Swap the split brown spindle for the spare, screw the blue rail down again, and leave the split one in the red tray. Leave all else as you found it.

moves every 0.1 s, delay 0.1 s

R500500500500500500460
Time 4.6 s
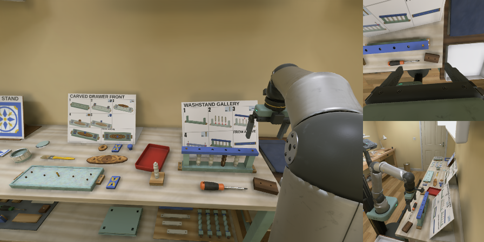C531 R579589363500600500600500496110e544532280

R494503498500505500460
R485508496500513500466
R475512492500522500500
R467516490500529500500
R463519489500532500500
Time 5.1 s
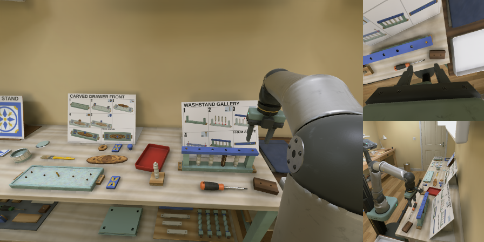C531 R571594361500600500596500471055e542531277

R462519489500532500500
R462518489500532500500
R463519489500533500500
R463519489500533501500
R462518489500533501500
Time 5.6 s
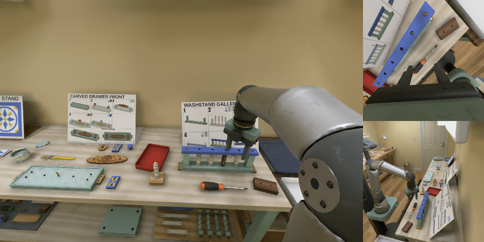C531 R550604355501600500561500421055e538529268

R462519489500533500500
R463520489500533500500
R467524489500530501500
R473531492500524501500
R482532495500516500500
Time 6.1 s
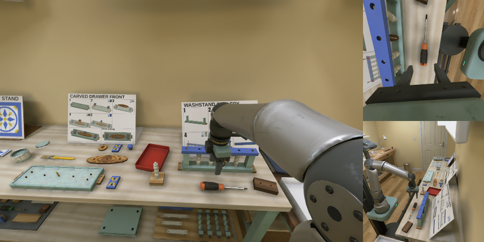C531 R530617349500600500506500400055e537528264

R492527498500507500500
R498518499
R500509500
hold
hold
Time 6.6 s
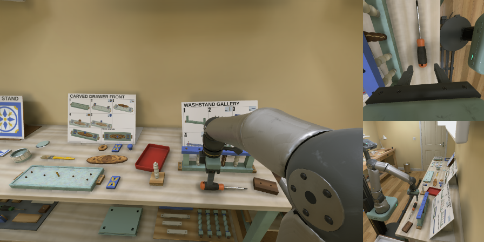C531 R527627348500600500496500400055e535529267

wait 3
R499508501
R499517502
R500525502
R500530502
R500529501
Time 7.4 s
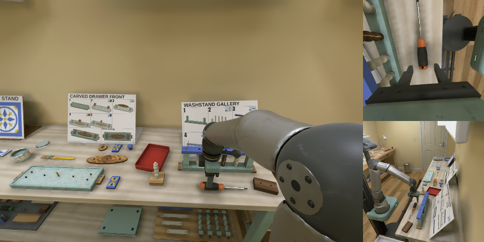C531 R527634349500600500496500400055e534529271

R500525500
R500519500
R500513500
R500506500
hold
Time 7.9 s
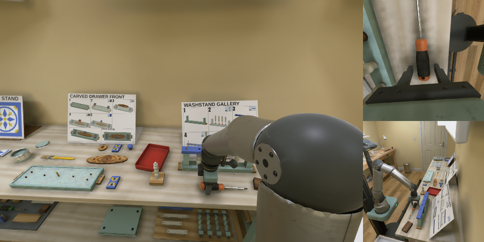C531 R527646349500600500496500400055e533531279

hold
R500500500500500500460
R500501500500500500460
R500501500500500500462
hold
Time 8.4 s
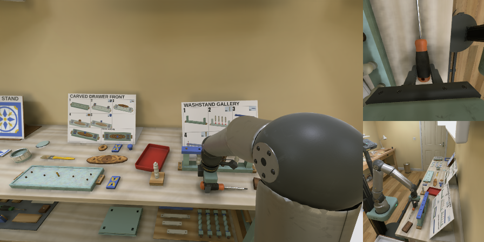C531 R527647349500600500496500400032e533531279

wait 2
R499491500500500503506
R499479500501500507500
R497466500501500513500
R493458501501500519500
R492458501501501523500
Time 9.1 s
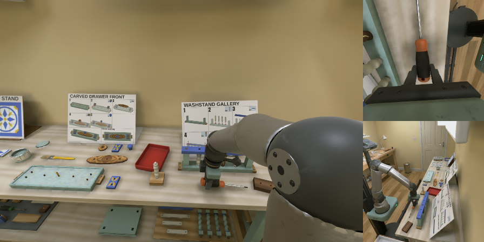C531 R526638349489599501496500400033e535530273

R493461501501501526500
R495464501501501527500
R499465501502501527500
R503468501502501527500
R506471501502501527500
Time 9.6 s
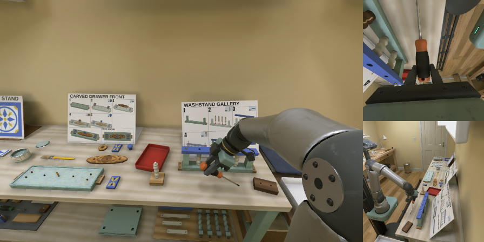C531 R523617350444583504493501400033e540529267

R509474500502500528500
R511477499502500528500
R514481500501501527500
R516484499501501527500
R518489499502501526500
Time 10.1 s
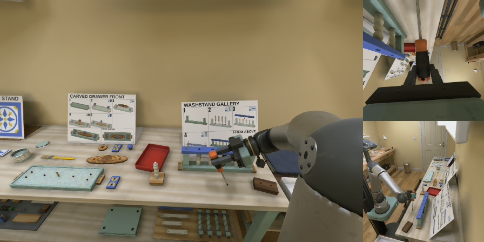C531 R529602350408539508491501400033e546532279

R518495499502501524500
R513503499501500518500
R507510499500500511500
R503512499500500505500
R501512499500500502500
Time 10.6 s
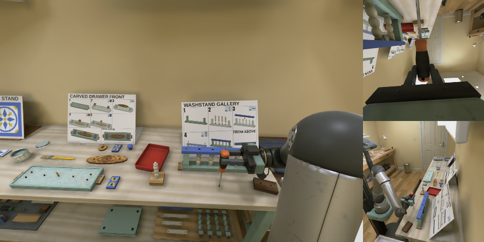C531 R536602349401506510490500401033e554537292

R500508500
hold
hold
R499505500
R499505500499500497500
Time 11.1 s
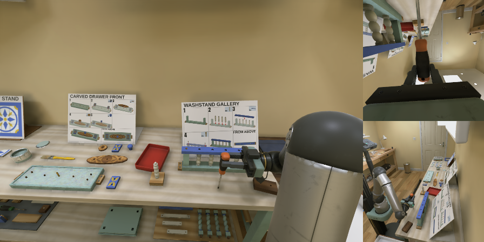C531 R536604349401504510490501401033e554538293

R500506501498500492500
R501507501498500487500
R500508500498500482506
R501508500498500479500
R501508500498500476500
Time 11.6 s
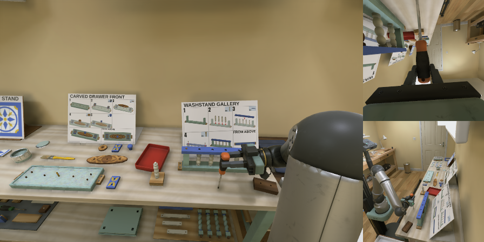C531 R536605349403523509490500400033e551535288

R502508501497501475500
R502508500497501473500
R502507500497500472500
R502506500498500472506
R503506500497501472500
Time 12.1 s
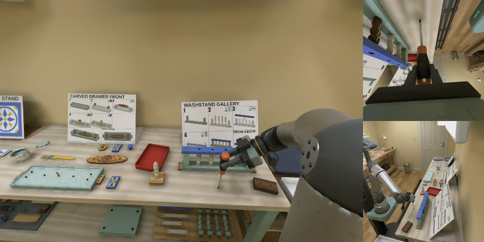C531 R537608349425565507490500400031e544530274

R504506500497501472500
R504506500497500472500
R504505500497500472500
R504505500498500474500
R503504500498500476500
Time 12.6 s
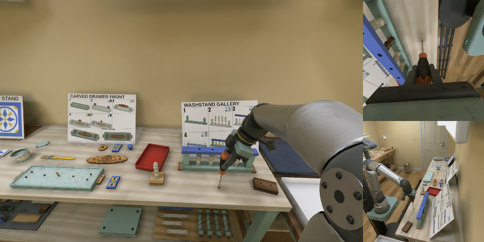C531 R539610349466594503490500400031e540528263

R503504500498500478500
R503504501498500481500
R503504501499500484500
R502504501500500490500
hold
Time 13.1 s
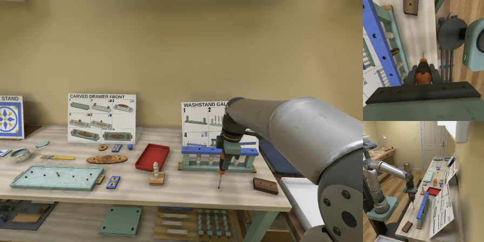C531 R540610349498600500490500400032e538528262

hold
hold
R503493502500508499490
R507480505500516499500
R511464507500522500500
R514454509500527500500
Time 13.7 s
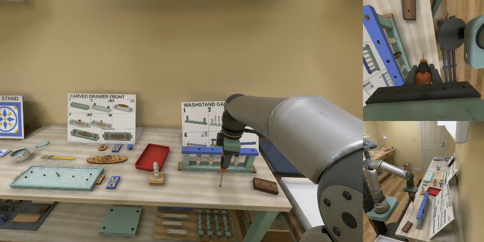C531 R542606350500600500478500402031e538528261

R516451511500529500500
R517452512500529500500
R522455515500529500500
R528461519500528500500
R536472523500528500500
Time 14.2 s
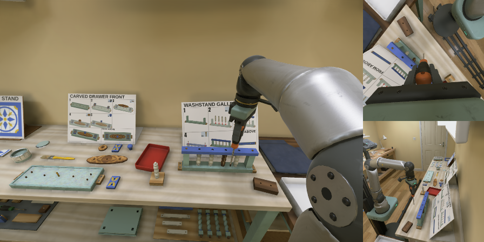C531 R551580356500600500431500428031e539528267

R541482526500529500500
R544491528500529500500
R543497527500528499500
R535499522500523499500
R525499515501517499500
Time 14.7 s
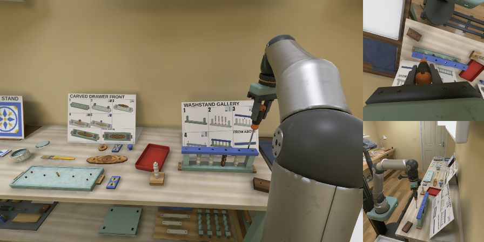C531 R573571370500600499403499475031e543534287

R513500508501510500500
R504500502500504500500
R501500500
R500500500
hold
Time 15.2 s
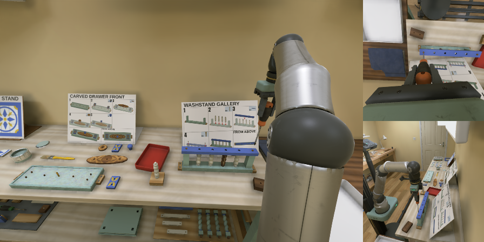C531 R580571374500600500400500492031e546537294

hold
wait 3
R500508501500507500500
R500516501500514500500
R500516501500513500500
R500513500500508500500
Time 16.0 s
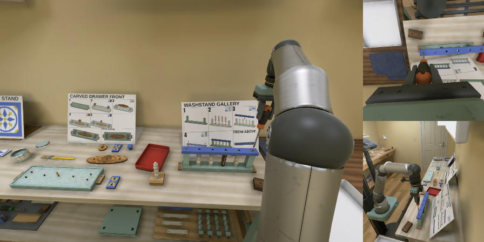C531 R580575374500600500400500505031e545537294

R500510500500504500500
R500508500
hold
R500502500
R500502500
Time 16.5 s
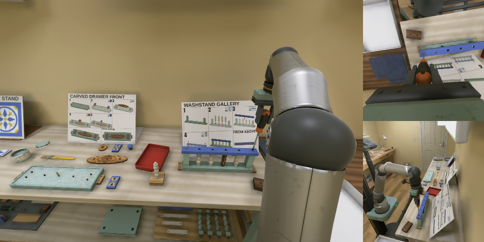C531 R580579374500600500401500510031e545536293

R500502500500500500500
hold
R500502500500496500500
R500502501500475500500
R501503501500453500500
R501503501500444500500
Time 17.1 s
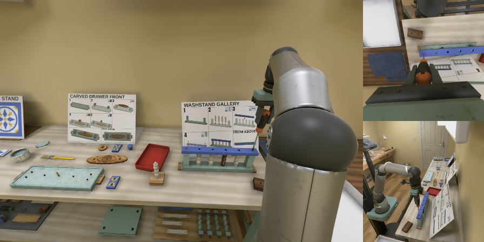C531 R580579374500600500400500494031e545536292

R500503501500442500500
R500503501499442500500
R500503501499442500500
R500503501500441500500
R500503501500441500500
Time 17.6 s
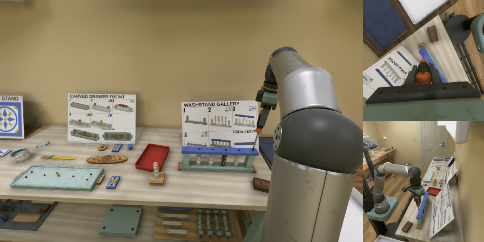C531 R580579375500600500459500409031e548536292

R500503501499442500500
R500503501499442500500
R499503500500441500500
R500503500500441501500
R500503500499442500500
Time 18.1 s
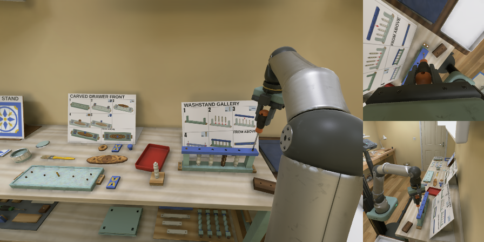C531 R580579375500600501572500430031e551536290

R499503500499442500500
R499503500500441500500
R500503500499441500500
R500503500499442500500
R500503499499442500500
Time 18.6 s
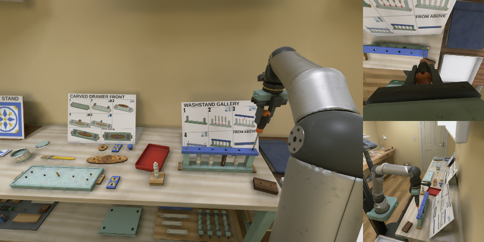C531 R580579375501600500597499523031e553536290

R500503499500441501500
R501503500499441500500
R501503500499442500500
R501503500499442500500
R501503499500442500500
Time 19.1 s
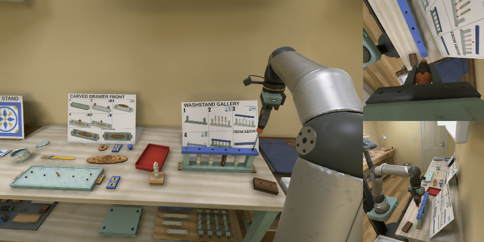C531 R580579374500600500513500599031e556536288

R501503500500446500500
R501503500500466500500
R500503501499487500500
R500503500
hold
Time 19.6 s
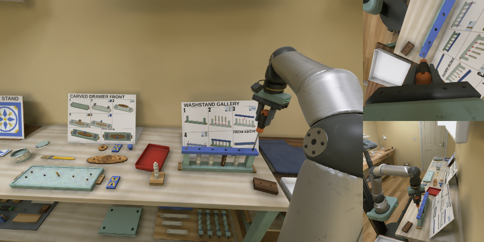C531 R580579374500600500451500587031e557536288

R501502500
R501499500
R500496500500504500500
R500495500500525500500
R499497500500547500500
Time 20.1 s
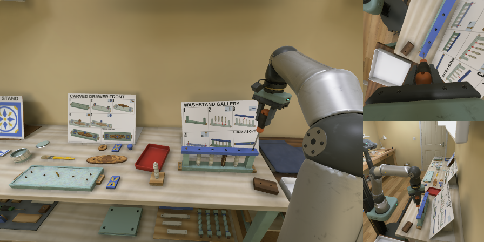C531 R580578374500600500453500588031e557536288

R499499501500557500500
R500499500500558500500
R500500500500558500500
R500500500500558500500
R500499501500558500500
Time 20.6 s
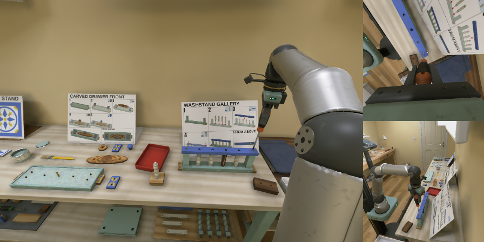C531 R580578374500600500551500586031e554536289

R500500501500559500500
R500500500500558500500
R500500500500558500500
R500500500500559501500
R500500501500559501500
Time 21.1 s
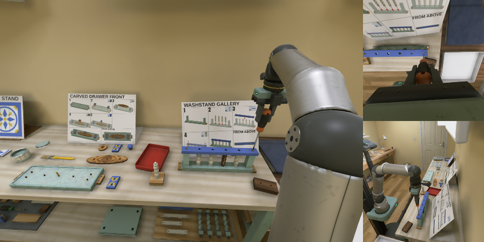C531 R580577375500600500600500492031e551536290

R501499500500558500500
R500500500500558500500
R500500500500558500500
R501500500500558500500
R501500500500558500500
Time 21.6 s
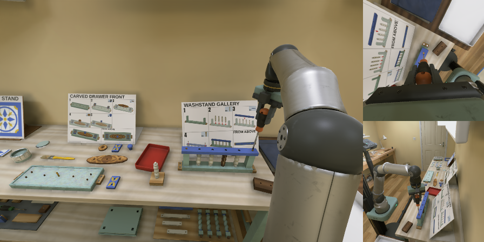C531 R580577375500600500536500407031e549536292

R500500499500559500500
R500500499500559500500
R500500500500558500500
R500503500500558500500
R500506500500550500500
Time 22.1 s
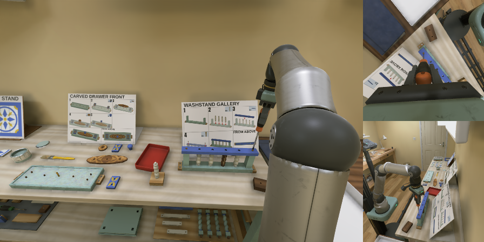C531 R580578375500600500431500427031e546537293

R500505500500509500500
R500503500500465500500
R500503500500445500500
R500503501500441500500
R500503501500440500500
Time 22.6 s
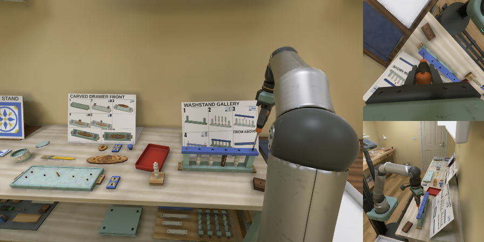C531 R580579375500600500436501423031e546536292

R500503501499440500500
R500503501500440500500
R500503501500440501500
R500503501500440500500
R499503501500441500500
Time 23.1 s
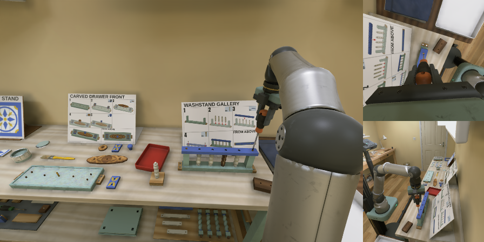C531 R580579375500600500541500409031e549536291

R499503500500441500500e509500497
R500503500500440500500
R500503500499440501500
R500503500499440500500
R500503500500440500500
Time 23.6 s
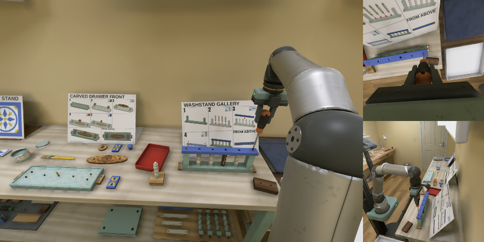C531 R580579375500600500600500498031e552536290

R500503499500440500500
R500503500499441500500
R500503500499441500500
R501503500499440500500
R501503500500440500500
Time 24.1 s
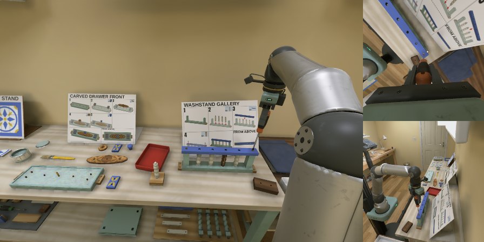C531 R580579374500600500546500589031e555536289

R501503500500440500500
R501503500500444500500
R500503500499465500500
hold
R500503500500497500500
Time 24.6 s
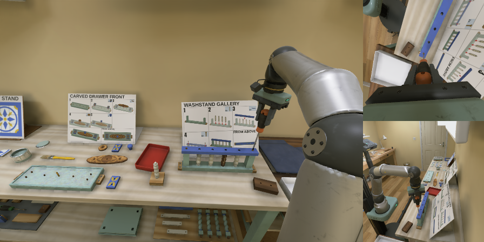C531 R580579374500600500452500588031e557536288

hold
hold
R501499501
R501496501499503500500
R500495500500524500500
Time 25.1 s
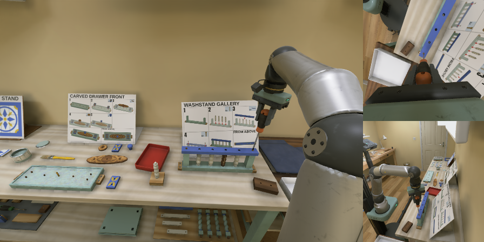C531 R580578374500600500451500587031e557536288

R499497500500547500500
R499499500500557500500
R500500500500558500500
R500499500500558500500
R500499501500559500500
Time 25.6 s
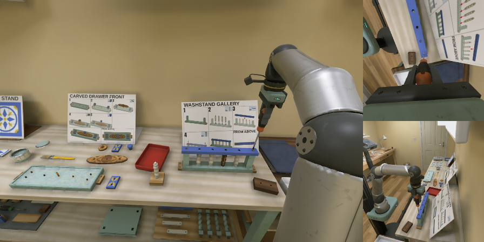C531 R580577374500600500530500595031e555536289

R500500501500558500500
R499500500500558500500
R500500500500559500500
R500500500500558500500
R500500500500558500500
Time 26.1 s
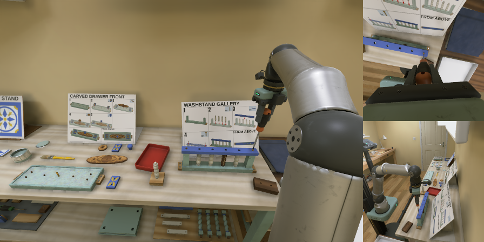C531 R580577375500600500599500514031e552536290

R500500500500559500500
R501500500500559500500
R501500500500558500500
R501500501500558500500
R500500500500558500500
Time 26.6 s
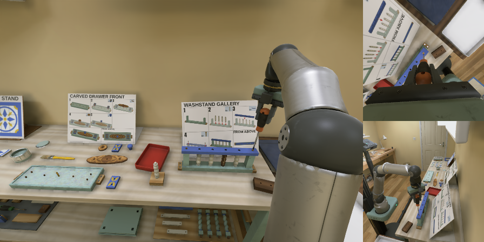C531 R580577375500600500555500417031e549536291

R500500500500558500500
R500499500501559500500
R500500500501559500500
R500500499500558500500
R500503499500558500500
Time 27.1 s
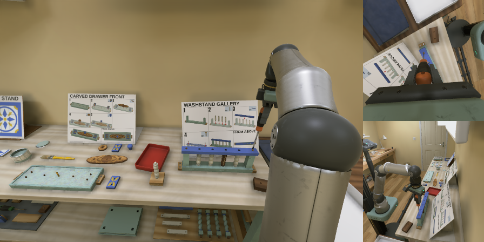C531 R580577375500600500449500414031e546537293

R500506500500550500500
R501505500500509500500
R500503501500465500500
R500503501500445500500
R500503501500440500500
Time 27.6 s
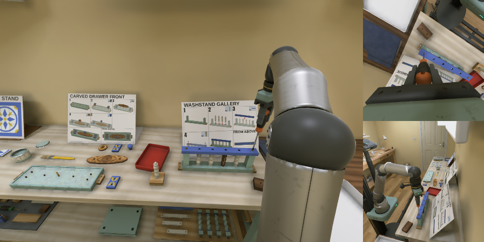C531 R580579375500600500420500439031e545537293

R500503501500440500500
R500503501500440500500
R500503501500440500500
R500503501500440500500
R500503501500440500500
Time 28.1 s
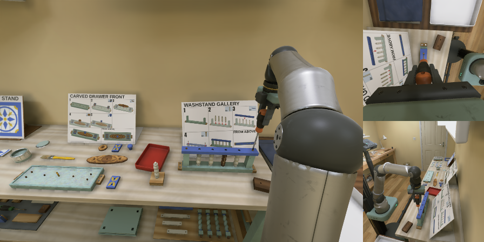C531 R580579375500600500520500402031e548536292

R500503501500441500500
R500503500500440500500
R499503500500440500500e509499497
R500503500499440500500
R500503500499440500500
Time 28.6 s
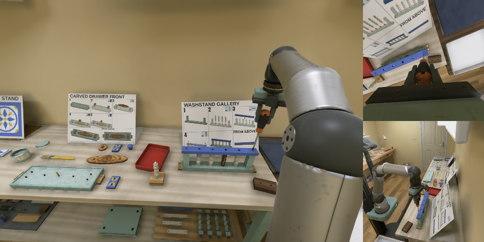C531 R580579375501600501597500475031e551536290

R500503500500440500500
R500503500500440500500
R500503500499441500500
R500503500499440500500
R501503500500440500500
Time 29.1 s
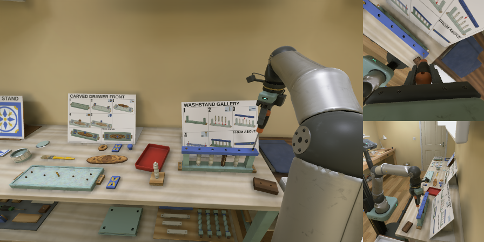C531 R580579374500600500564499576031e554536289

R501503500500440500500
R501503500500440500500
R501503500499444500500
R501503500500465500500
R501503500500487500500
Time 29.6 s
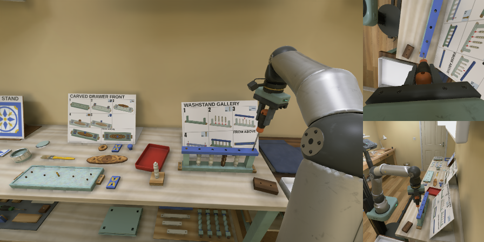C531 R580579374500600500461500592031e557536288

hold
hold
R500499501
R500496501500504500500
R500495500500524500500
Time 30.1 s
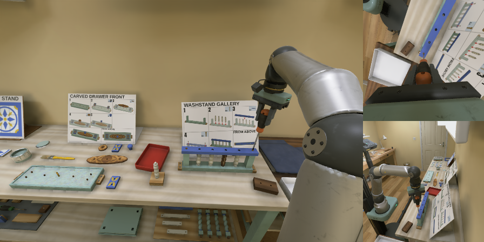C531 R580578374500600500451500587031e557536288

R500497500500546500500
R499499500500556500500
R500499500500559500500
R500499500500559500500
R500500501500558500500
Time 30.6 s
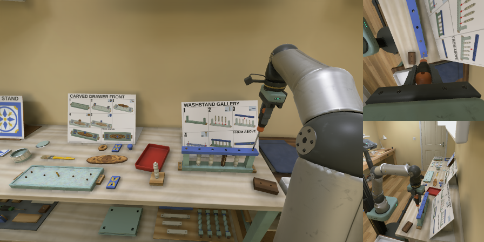C531 R580577374500600500531500595031e555536289

R499500500500558500500
R499500500500558500500
R500500500500558500500
R501500500500559501500
R500500500500559501500
